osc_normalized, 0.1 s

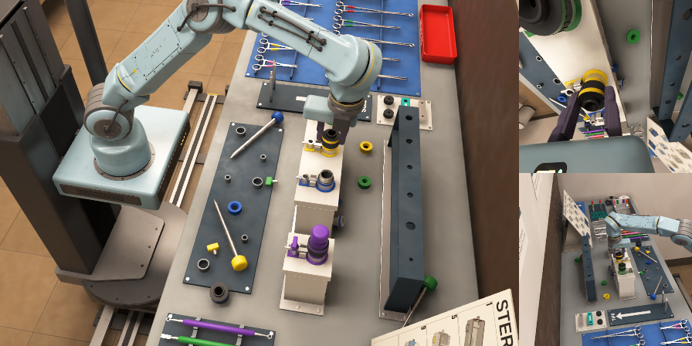R 629 -96 159, 0 0 -100, 100 -6 0, 34. Base. Camera 606 -826 917, -12 62 -77, 98 19 0

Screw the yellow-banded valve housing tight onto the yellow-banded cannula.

[-0.011, -0.019, 0.000, 0.003, 0.004, -0.325, 1.00, 0.000, 0.000, 0.000]
